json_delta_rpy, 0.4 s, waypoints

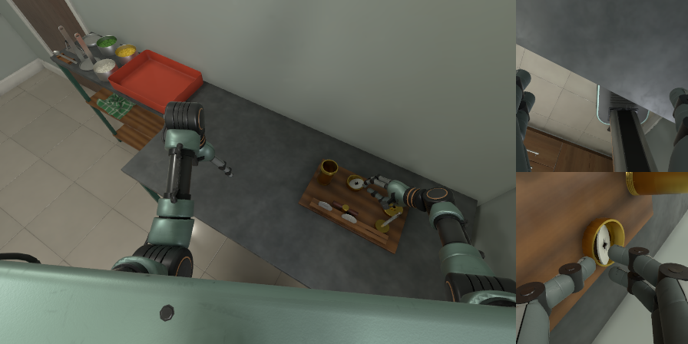R 550 -362 66, 53 46 -71, 55 46 70, 11, tips 0 -15 145, 12 14 147, -12 14 147. L 479 194 218, 0 0 -100, 0 -100 0, 126, tips 0 75 145, 12 -74 147, -12 -74 147. Base. Camera 120 4 862, 50 4 -86, 8 -100 0

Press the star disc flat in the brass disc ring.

{"right": {"position": {"x": 26.6, "y": 18.3, "z": 2.0}, "rotation": {"roll": -7.9, "pitch": 8.9, "yaw": -0.6}, "thumb": {"thumb_x": 0.0, "thumb_y": -0.4, "thumb_z": -0.4}, "index": {"index_x": 0.0, "index_y": -1.0, "index_z": 0.2}, "middle": {"middle_x": 0.0, "middle_y": -1.0, "middle_z": 0.2}}, "left": {"position": {"x": 0.7, "y": 0.2, "z": -0.8}, "rotation": {"roll": -0.1, "pitch": 0.0, "yaw": 0.0}}, "base": {"forward": -0.3, "left": -0.5, "turn_left": 0.0}}
